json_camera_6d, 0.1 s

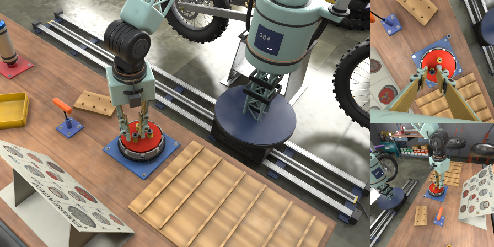R -159 25 1099, -6 66 75, 96 -18 23, 32. Base. Camera 960, 6 -66 -75
{"arm": {"position": [-0.159, 0.025, 1.099], "rotation": [-0.291, -0.727, 0.622, 0.955, -0.183, 0.233], "gripper": 0.032}, "base": [0.000, 0.000, 0.000]}

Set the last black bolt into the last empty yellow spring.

{"arm": {"position": [-0.158, 0.019, 1.092], "rotation": [-0.291, -0.728, 0.621, 0.955, -0.182, 0.234], "gripper": 0.032}, "base": [0.000, 0.000, 0.000]}
